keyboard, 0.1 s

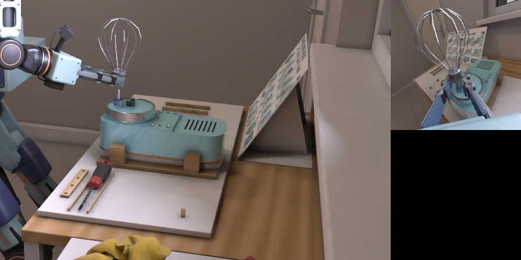R -172 432 1449, 74 33 59, 63 -1 -78, 24. Base. Camera 1366, 2 35 93, 100 -6 0

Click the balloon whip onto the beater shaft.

> f2 w1 x24
